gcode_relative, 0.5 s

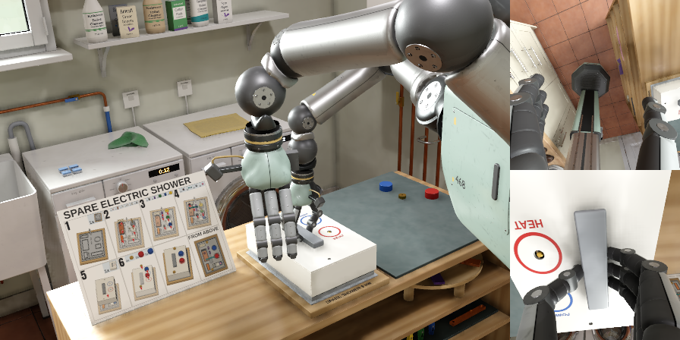R 320 -555 133, 4 3 -100, 92 40 5, 27, tips 0 -23 144, 23 22 146, 0 22 146, -23 22 146. L 484 -29 439, 0 0 -100, 0 -100 0, 126, tips 0 76 145, 23 -74 147, 0 -74 147, -23 -74 147. Base. Camera 604 825 903, -11 -92 -38, -99 15 -6

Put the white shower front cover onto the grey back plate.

T1 G91 G1 X-0.3 Y0.1 Z-8.5 A0.0 B0.0 C0.0 S12.5
T1 M100 (thumb) 0.0 -0.3 1.8
T1 M100 (index) 0.0 -0.9 -0.7
